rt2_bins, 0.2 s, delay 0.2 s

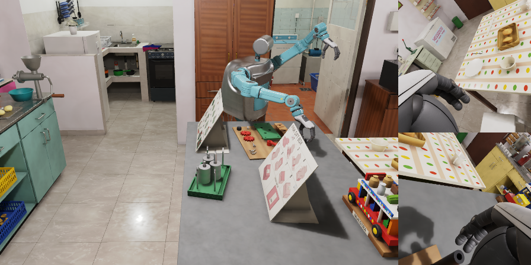R 678 -468 99, 0 1 -100, 97 -24 0, 30, tips 15 24 125, 24 69 125, 6 69 125. L 493 328 406, 0 0 -100, -100 0 0, 69, tips 15 -5 125, 24 -89 126, 7 -89 126. Base. Camera 1229 -2080 854, -58 71 -41, 78 63 -1

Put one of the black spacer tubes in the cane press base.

0 128 128 127 128 128 128 177 128 129 128 128 127 128 128 127 128 128 128 128 128 128 128 72 128 128 128 128 128 128 128 128 128 128 128 128
